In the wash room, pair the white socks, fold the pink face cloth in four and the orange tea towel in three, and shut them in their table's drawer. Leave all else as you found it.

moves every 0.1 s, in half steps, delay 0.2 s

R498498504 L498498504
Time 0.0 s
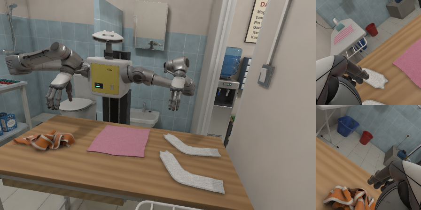C520 R390580448500600500483500401104t509490633i525612635m507613635r489613631e310546491 L526574464500600500517500599104t509510633i525388635m507387635r489387631e564571555

hold
R502500505502502496500
R504502511504504491500e495502502
R507506517505504485500e491500505
R511508523509508478500e485496508
R515508529514512471500e481494511
R519504534519516465500e479496512
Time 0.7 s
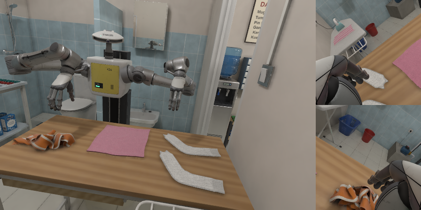C520 R392581451511599505480507402104t509490633i525612635m507613635r489613631e308546492 L526574464500600500517500599104t509510633i525388635m507387635r489387631e564571555

R524504543526520461500e479498512
R526500548531526455500e472498515
R527494553538532450500e468496520
R526486557544540446500e464494525
R527474555552548443500e463496526
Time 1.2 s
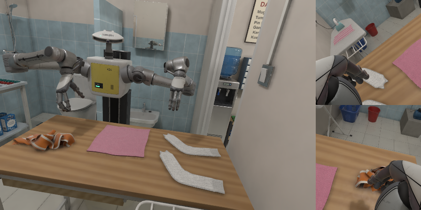C520 R401582463549585521468540414104t509490633i525612635m507613635r489613631e301544496 L526574464500600500517500599104t509510633i525388635m507387635r489387631e564571555

R526460551561554443500e463496526
R521450544571562441500e460494532
R516440532580572441500e456494536
R508430515590578439500e457496539
R502422496599582439500e458494540
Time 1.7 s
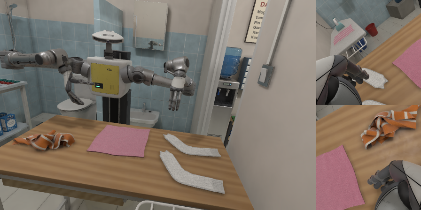C520 R409569474593533515471592473104t509490633i525612635m507613635r489613631e290541504 L526574464500600500517500599104t509510633i525388635m507387635r489387631e564572555

R493420472608586439500e461496539
R489420450616588436500e469504532
R487422427620588432500e476512522
R488432410616584427500e489516508
R495448402605578426500 L499498502
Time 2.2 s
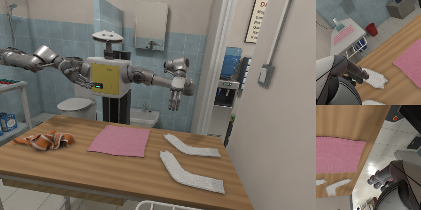C520 R408546462585497447542566563104t509490633i525612635m506613635r489613631e281540513 L526574464500600500517500599104t509510633i525388635m507387635r489387631e564571555

R503464403592570429500
R507478408584564432500
R506492414577560433500
R505508422573558438500
R500524431569556440500e545546457
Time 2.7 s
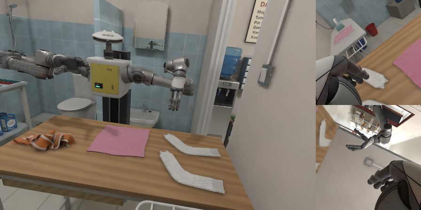C520 R407539434541523412589470534104t509490633i525612635m506613635r489613631e287546507 L526574464500600500517500599104t509510633i525388635m507387635r489387631e564571555

R498538441567556444500
R494550453567556446500
R492560465562556450500e553546464
R489570477559556456500e548536470
R487572489556556463500
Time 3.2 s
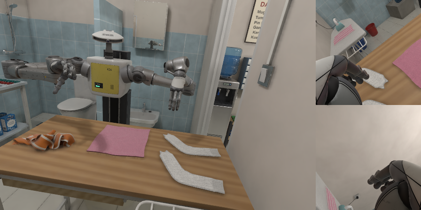C520 R406552419520563425560431458104t509490633i525612635m506613635r489613631e299556497 L526574464500600500517500599104t509510633i525388635m507387635r489387631e564571555

R484570501552554470500
R479568512552552476500
R471564519550548484500
R464556527548542492500
R463542535545534500500
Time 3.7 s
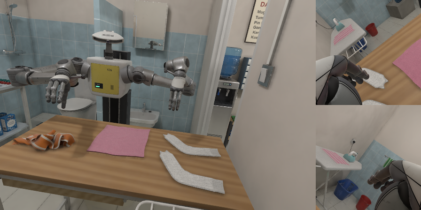C520 R400573421512589456511455411104t509490633i525612635m506613635r489613631e309563492 L526574464500600500517500599104t509510633i525388635m507387635r489387631e564571555

R465524536540524504500
R468514533534514508500
R472506531530506508500
R477500529523504507500
R481498524520502505500
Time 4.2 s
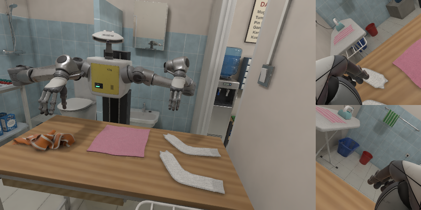C520 R391581430503599488493488401104t509490633i525612635m506613635r489613631e310560491 L526574464500600500517500599104t509510633i525388635m507387635r489387631e564571555

R486498520515500505500e495482502
R489498514510500503500
R493496510506500501500
hold
R498498504
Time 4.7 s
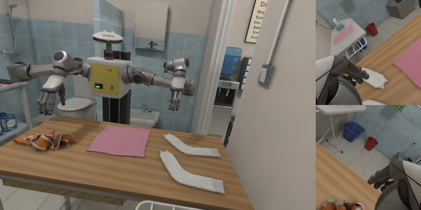C520 R388581435500600500492500400104t509490633i525612635m506613635r489613631e309556491 L526574464500600500517500599104t509510633i525388635m507387635r489387631e564572555

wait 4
R498496504
hold
hold
R496498503
hold
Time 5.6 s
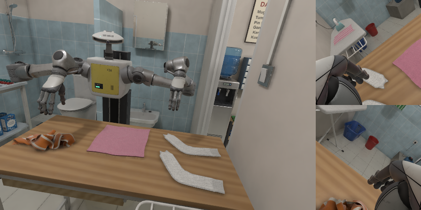C520 R388580435500600500492500400104t509490633i525612635m506613635r489613631e309556491 L526574464500600500517500599104t509510633i525388635m507387635r489387631e564572555

hold
R519506494t500502501i500497501m500497500r500497500 L483508467t500499500i500501500r500502500
R539514483t500507502i500496501m500498500r500494500 L466518432t500493502i500504501m500502500r500504500
R550520475t500501500i500499500m500499500r500499500 L459522415t500499500i500501500m500501500r500501500
R548520474t500503500i500498500m500497500r500498500 L458522417t500497500i500503500m500505500r500503500
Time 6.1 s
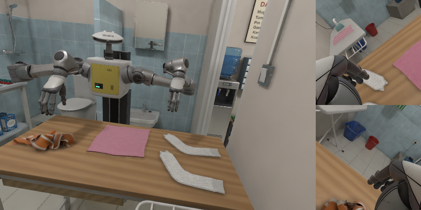C520 R392582434500600500492500400102t509492634i525610636m506611635r489610631e313557489 L523576457500600501517499599104t509508634i525389635m507388635r489389631e564566551

R548516479t500502499i500496499m500495500r500496500 L457520419t500494501i500504501m500502500r500503500
R547514481t501504500i500495500m500495500 L457520419t500483502i500510502m500505500r500505500
R542514483t501504500i500496500m500495500r500495500 L464518427t500499500i500502500m500502500r500502500e482438442
R537514483t501504500i500496500m500495500r500496500 L473516436t499501500r500502500e485518435
R539514483t500508501i500495501m500498500r500495500 L471516437t499509498i500495499e481572420
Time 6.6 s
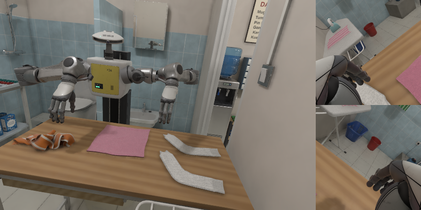C520 R405587427500600501492501400091t510497634i525604635m506605635r489605631e326558485 L512582435501600502517498599084t511496636i525398637m506393635r489393631e561545536

R545516482t500501500i500499500m500499500r500499500 L463522426t500501499i500500499m500503500r500502500
R546516478498498499500t500503500i500498500m500496500r500496500 L457522419t499498500i500502500m500502500r500504500
R544516477498494499500t500502499i500498499m500495500r500495500 L455520418498498499500t500502500i500499500m500501500r500501500
R543514481498492499500i500497500m500495500 L458518422t500499500i500501500m500502500r500503500
R542514483498490499500t501504500i500496500m500495500r500495500 L460520423496498498500i500504500m500505500r500503500
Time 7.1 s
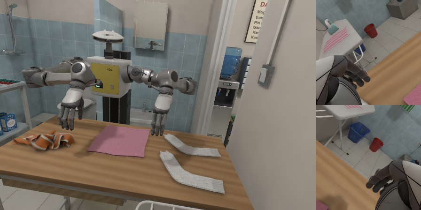C520 R417592420500600501494501400080t511503634i525599636m506600635r489599631e338559482 L504588415500600501516499599090t510502635i525395636m506395635r489397631e552562513

R545516482498490499500t501506500i500495500m500495500r500495500 L460520423496498500500i500504500r500505500
R545516480498492499500m500495500r500495500 L459522420497496501500t500498500i500504500m500505500
R546516478498492499500t501505500i500495500m500495500r500495500 L460522418t500497500i500504500m500505500r500504500
R546516478498490499500t501505500i500495500m500495500r500495500 L460522418498498499500
R545514480498490499500t501505500i500495500m500495500r500495500e552496499 L459520420496496498500i500504500m500504500r500503500
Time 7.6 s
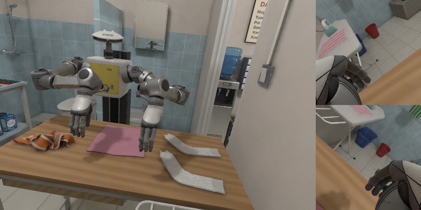C520 R429597414500600501502501400066t512510634i525593635m506592635r489591631e350561481 L493595393499600501514499599082t510499634i525400636m506402635r489402631e536571493

R547514481498492499500t501505500i500495500m500495500r500496500 L459522420t500498500i500504500r500502500
R545514482498492499500t501504500i500495500m500495500r500496500 L462520423i500504500m500503500r500503500
R537512484498492499500t501504500i500495500m500495500 L469516436498498499500t500498500i500503500r500502500
R523508489t500504500i500498500m500499500 L477510456t500498500m500501500
R511502496498498499500t500499500m500499500 L489504481
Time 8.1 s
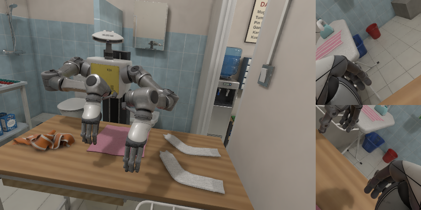C520 R442601408499600501510501401052t513517634i525585635m506584635r489585631e363560482 L483601372500600501512499599074t511496634i525406636m506406635r489406631e517573477

Rt500499500i500499500 Lt500498500
Rt500510499i500493499m500496499 Lt500498500
Rt500501500i500499500m500499500
Lt500498500
Lt500498500i500502500m500501500
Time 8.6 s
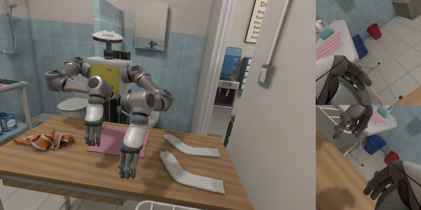C520 R443602408500600500511500401042t514523633i525580635m506582635r489584631e365560482 L482601370500600500512500599071t511494634i525407636m506407635r489406631e514573476

Ri500501500 L496496503t500489500i500507500m500504500
Lt500501500i500499500m501500500
L498494504t500501499i500498500m500499500
L498496504
hold
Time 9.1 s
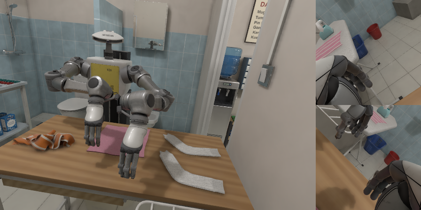C520 R443602408500600500511500401048t513518634i525583635m506583635r489584631e365560482 L482601370500600500512500599067t512491634i525408636m507408635r489406631e514573476

hold
B499504500
B497512501
B494523502
B491534504
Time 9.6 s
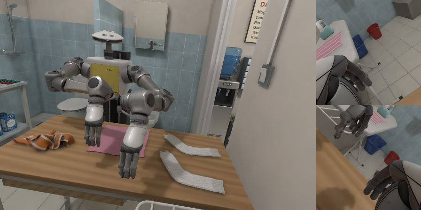C520 R445602408500600500511500401048t513518634i525583635m506583635r489584631e367560482 L483601370500600500512500599068t512492634i525407636m506407635r489406631e516573476

B489544504
B487551505
B486556505
B485559506
B485561506
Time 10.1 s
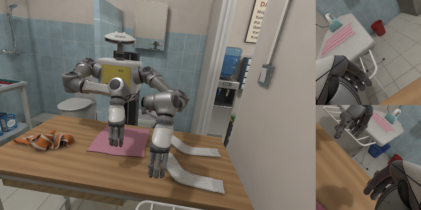C520 R473602410500600500513500401048t513518634i525583635m506583635r489584631e394560484 L512601373500600500510500599068t512492634i525407636m506407635r489406631e543573480

B485560506
B486556506
B487550505
B489543504
B491535504
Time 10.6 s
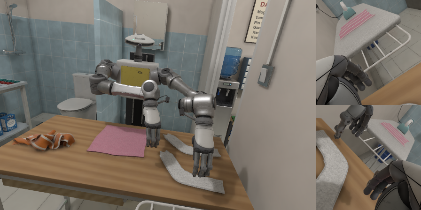C520 R509602414499600500515500401048t513518634i525583635m506583635r489584631e427560486 L549601378500600500508500600068t512492634i525407636m506407635r489406631e576573485

B494525503
B497513501
hold
hold
hold
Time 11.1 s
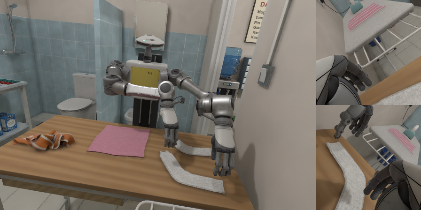C520 R521602416499600500516500401048t513518634i525583635m506583635r489584631e439560487 L562601380500600500507500600068t512492634i525407636m506407635r489406631e589573487

hold
hold
hold
hold
hold
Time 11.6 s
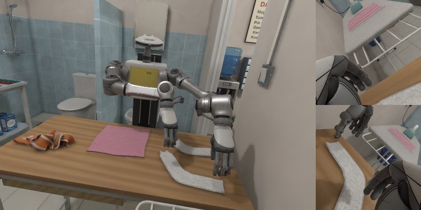C520 R521602416500600500516500401048t513518634i525583635m506583635r489584631e439560487 L562601380500600500507500600068t512492634i525407636m506407635r489406631e589573487

R494538504 L495538502
R494576504 L494578504
R494586504 L495588502
R495568502500502500500 L497568501
R494548504 L496548505498500499500
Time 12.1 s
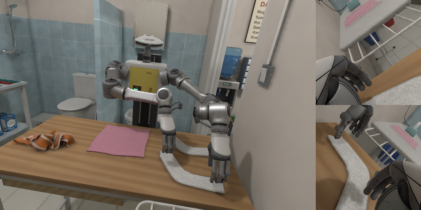C520 R520614416500600500516500401048t513518634i525583635m506583635r489584631e439568488 L561614379500600501507499600068t512492634i525407636m506407635r489406631e588579488

R496532505 L497532505
R498514504 L498514504
L499504502
L499500502
Li500499500
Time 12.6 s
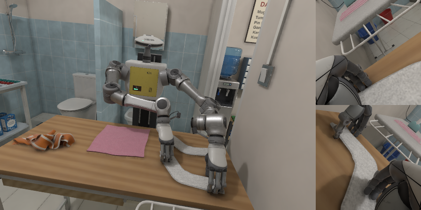C520 R520622416500600500515500401048t513518634i524583635m506583635r489584631e439573488 L560622380500600500507500600068t512492634i525407636m506407635r489406631e587584489

Rt500501500i500499500m500499500r500498500 Lt500497500i500501500m500502500r500502500
Rr500495500 Lt500496500m500501500r500505500
R499502502t501509499i500495499m500497499r500494500 Lt501489500i500505500m500503500r500506500
Rt501518497i500490499m500495499 Lt501481499i500510500m500506500r500505500
Rt502523495i499487498m500493499r500497500 Lt501483498i500511499m500507499r500504500
Rt501518496i499489498m500493499r500497500 Lt500488498i500509499m500506499r500505500
Rt500510498i500492499m500494500r500495500 Lt499496500i500507500m500506500r500507500
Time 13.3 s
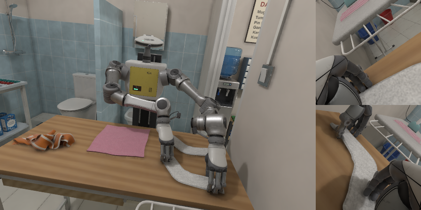C520 R520622416500600500515500401026t516534631i524575634m506578634r489578631e439573489 L560622379500600499507501600045t514475633i525414635m506413635r489413631e587584489

Rt498500501i500497500r500494500 Lt499500501i500505500r500507500
Rt498495502i501500501r500494500 Lt499503501i500503500r500503500
Rt498494503m500498501r500495500 Lt498508501i500498500m500499500r500498500
Rt498494502i500502501m500499501 Lt498511501i500496501m500497501r500495500
Rt498495502i500502501r500497500 Lt498510501r500495500
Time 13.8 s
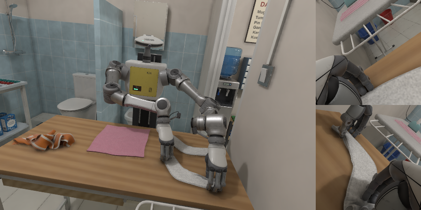C520 R520622416500600500515500401015t517538632i524568634m506571634r489570631e439573489 L560622379500600500507500600039t515474633i525419635m506418635r489419631e587584489

R498500504 Lt499508500i500496500m500498500
Rt499497501r500498500 Li500496500
Rt499497501 Lt500501500i500495500
Lt500497500i500500501m500502500r500502500
Rt499496501i501502501m500501501r500502500 Lt500494500i500502500m500501500r500505500
Rt499495500i501504501m500503500r500506500 Lt501485498i500508499m500503499r500506500
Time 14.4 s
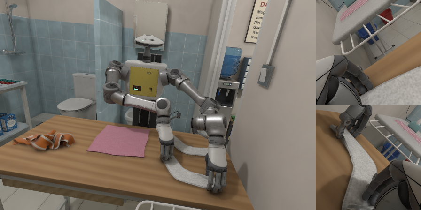C520 R520622416500600500515500401020t516534634i524570634m506571635r489566631e439573489 L560622380500600500507500600052t513484634i525416635m506415635r489415631e587584489

Rt499493501i500505501m500504501r500509500 Lt502478496i499513498m500506499r500506500
Rm500504500 Lt501483497r500504500
Rt499495501i500505501m500503501 Lt500494499i500506499m500505500r500505500
Rt499495500 Lt498502501i500502500m500504500r500506500
Ri501504500m501502500 Lt498505502i500500501m500502501r500506500
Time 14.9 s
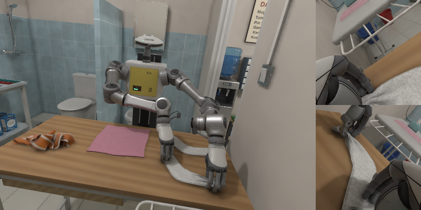C520 R520622416500600500515500401029t515529634i524573635m506574635r489575631e439573488 L560622380500600500507500600022t517463631i524428634m506422634r489422631e587584489

Rt500498500i501502500m501500500r500498500 Lt498505502
Rt500501500i500501500 Lt499505501i500498501m500499501r500499500
Rt501509499i499496500m500497500r500495500 Lt499507501i501494501m500498501r500495500
Rt502518496i499491498m499495499r500495500 Lt498509501i501492501m500497501r500492500
Rt502523494i499488497m499494498 Lm500496501
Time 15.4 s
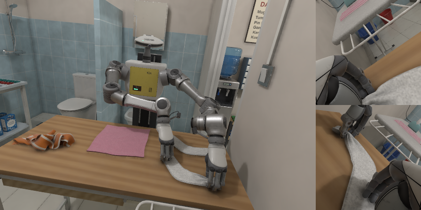C520 R520622416500600500515500401033t515526634i525575635m507575635r489574631e439573488 L560622380500600500507500600027t515469633i524429635m506424635r489428631e587584489

Rt501514496m500495499r500497500 Lt499506500i500494500m500496500
Rt499502500i500498500m500498500r500497500 Lt499504500
Rt498494503i500502502r500497500 Li500496500
Rt498493503 Lt500499500i500500501m500501500r500502500
Rt498493502i501503501m500501501r499500500 Lt500496500i500501500m500501500r500504500
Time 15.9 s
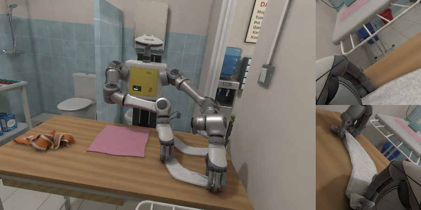C520 R520622416500600500515500401005t518545630i524564633m506568634r489568631e439573489 L560622379500600500507500600041t514478634i525420635m506421635r489421631e587584489

Rt498491502i501506501m500502501r500504500 Lt501487498i500506499m500503499r500504500
Rt498490502i501507501m500503501r500506500 Lt502479495i499512497m500506498r500504500
Rt498491502m500503501 Lt502479494i499513497m500507498
Rt499492501i500505501m500503501 Lt500487496m500506499r500503500
Rt499495501i500502501m500501501r500499500 Lt499494499i500504500m500504500r500504500
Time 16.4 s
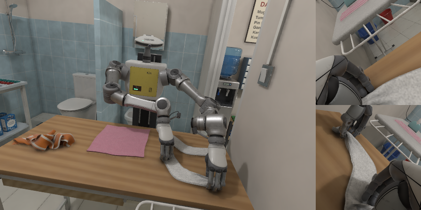C520 R520622416500600500515500401019t516534634i525569634m506570635r489571631e439573488 L560622380500600500507500600020t517463631i524428634m506425634r489425631e587584489

Rm500500501 Lt498498500i500502500m500503500r500504500
Rt500504500m500499500r500497500 Lt498502502i500500501m500502501r500504500
Rt501511498i500497499m500498499r500496500 Lt498505502r500504500
Rt502517496i499493498m500496498r500496500 Lt498504502m500501501
Rt502521493i499489497m500494498r500497500 Lt498503502r500503500
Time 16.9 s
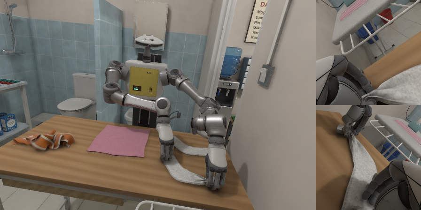C520 R520622416500600500515500401023t515531634i525571635m506571635r489570631e439573488 L560622380500600500507500600008t518456630i524434633m506431634r489431631e587584489

Rt501515494m500495498r500498500 Lt499500500i500501500m500501500
Rt500510496i500493498m500495499r500498500 Lt500492497i500505499m500503499
Rt499508497r500498500 Lt501486495i500508498m500505499r500501500
Rt499508497r500498500 Lt500487496
Rt500508497i499493498m500498500r500498500 Lt500491497i499506499m500504499r500501500
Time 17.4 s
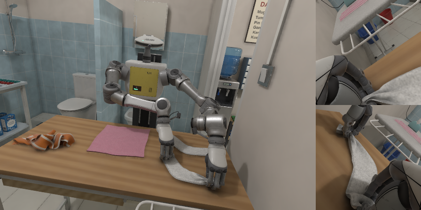C520 R520622416500600500515500401000t519549630i524564633m506564633r489565631e439573488 L560622380500600500507500600005t518456631i524436633m506433634r489434631e587584489

R499498502t500509497i499492498m500497500r500498500 L499496502t500491497i499508498m500503499r500502500
R499496502t500509497 L499494502t500491496m500503499r500503500
R498494504t500510496i499491497m500497499r500498500 L498494504t500490496i499509497m500503499
R498494504t500510496i499490497m500496499r500498500e503490499 L498492504t500489496m500504499
R496492503t500511496e503492499 Lt500489496r500501500
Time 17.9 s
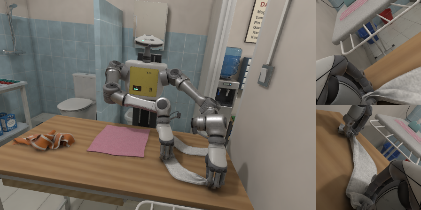C520 R520622416500600500515500401000t519549630i525564634m506563634r489563631e439573488 L560622379500600500507500600000t518453631i524436634m506437633r489437631e587584489

R497492501t500511496e506496501 L499492502t500489496
Rt500511496i498490497m500496499r500499500 Lt500489495i499510497r499502500
R499494502t500512495i498489496r500498500 L498494504t500488495m500504499
R498482504t500512495m500495498 L498482504t500488495
R498464504t500512495 L498464504t500488496i499511497
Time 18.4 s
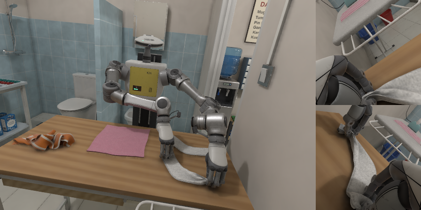C520 R520621416500600500515500401000t519549631i525564635m507562634r489561631e439571488 L560621379500600500507500600000t518453631i524436634m506438634r489439631e587583489

R498442504t500512495 L498440504t500487495
R496430503t500512495i498488496 L496430503t501487495m500505498r500501500
R498450504t500512495 L496450503t501486494i498512495
R498480504t500513495 L498480504t501486494r500502500
Rt501513494r500499500 Lt501486494
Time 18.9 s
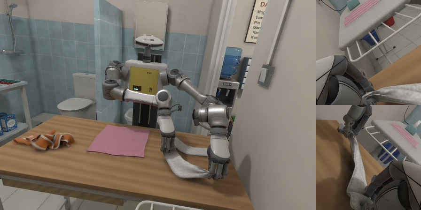C520 R520609416500600500515500401000t519549631i525564635m507562634r489559631e438565487 L560609380500600500507500600000t518453632i525437635m507438634r488440631e588577488

Rt501513494m499495498 Lt501486494i498512496
Rt501513494 Lt501486494
Rt501513494 Lt501486494
Rt501513494 Lt501486494
Rt501513494 Lt501486494
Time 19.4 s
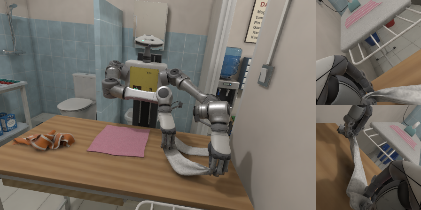C520 R520608416500600500515500401000t519549631i524564635m506561634r489558631e438565487 L560608380500600500507500600000t518453632i524437635m507438634r488442631e588577488

Rt501513494 Lt501486494
Rt501513494 Lt501486494
Rt501513494 Lt501486494
R502498523500496500500t501513494 L507498528500496500500t501486494
R509500554500490500500t501513494e479508498 L522498569500490500500t501486494e558514546
R514500576500486500500t501513494e472510498 L532500598500486500500t501486494e579516565
R515500583500484500500t501513494e474510498 L534500608500484500500t501486494
R514502580500484500500t501513494 L533502605502484501500t501486494
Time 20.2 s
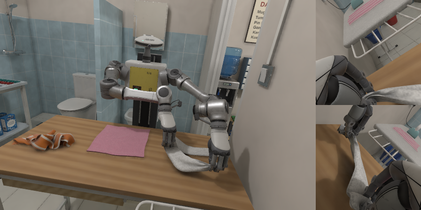C520 R522608425500600500521500402000t519549631i524564635m506561634r489558631e434566486 L564608391500600499501501600000t518453632i524437635m507438634r488442631e599580497

R512504575500484500500t501513494 L531504604502484501500t501486494
R515512579503484499500t501513494 L530510603502486501500t501486494
R515518583503486499500t501513494 L530516603502486501500t501486494
R514528580502490501500t501513494 L524526596503490499500t501486494
R511538574t501513494e501530507 L517538584t501486494
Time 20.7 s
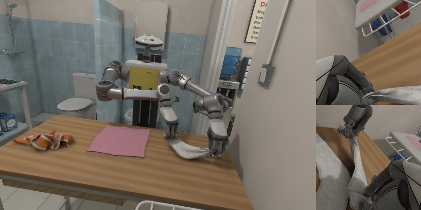C520 R526611446500600499535499406000t519549631i524564635m506561634r489558631e429571487 L573611418500600498487502599000t518453632i524437635m507438634r488442631e617581518

R507538559t501513494e504524506 L511540563t501486494m499505498
R502530541t501513494 L506532543t501486494
R500516522t500509497i499490497m500497499 L501518525502500501500t501488495i499511496
R499504511t500506497i499492497m500498499 Lt500489496i499510497m500504499
Rt500504499i499493498r500501500 Lt500492497i499508497m500503499r500499500
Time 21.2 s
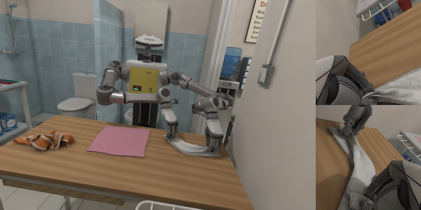C520 R528620460500600500537500407000t519549631i525564635m506561634r489558631e429577488 L576619433500600499485501599000t518453632i525437635m506439634r488442631e624582531

R499496502t499497501i499496499m500501500r500503500 L499494502t499499500i499504499m501500500r500496500
Rt498490502i501500500m501503501r500506500 Lt498507502i500499500m500497501r500494500
Rt498489502i500501500m501504501r500506500 Lt498510502i500498500m500497501r500494500
Rt498490502 Lt498510502m500497501
Rt499496501m500501500r500501500 Lt499505501i500499500m500499500r500499500
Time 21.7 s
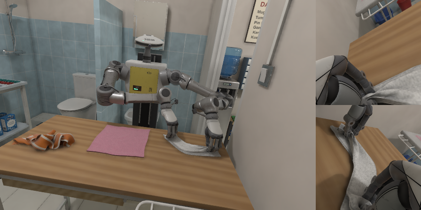C520 R528619460500600500537500407006t517541633i525563635m507563635r489563631e430577488 L576619433500600500485500599006t517459633i525437635m506437635r488437631e624582531

Rt499496500i500504500m500503500r500503500 Lt499504500i500497500m500497500r500497500
Rm500503500 Li500497500m500497500
R497496501
Lm500499500
Rt499497500i500503500m500504500r500504500 L499496502t499503500i500497500m500497500r501496500
